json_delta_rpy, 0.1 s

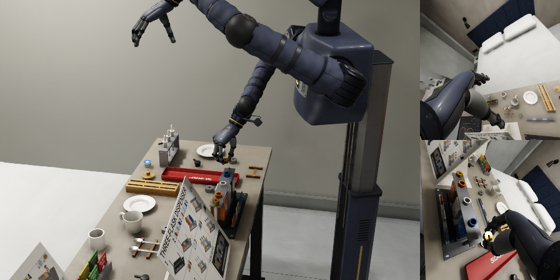R 346 -208 164, 1 0 -100, 91 42 1, 16, tips 15 31 124, 24 62 125, 6 62 125, -10 42 56, -22 42 51. L 590 -109 676, 0 0 -100, -100 0 0, 96, tips 15 12 123, 21 -106 124, 4 -106 125, -13 -107 122, -28 -104 102. Base. Camera 625 1643 1183, -11 -89 -45, -99 13 -2

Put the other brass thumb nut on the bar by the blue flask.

{"right": {"position": {"x": -1.4, "y": 0.8, "z": 0.5}, "grip": 0.01}}
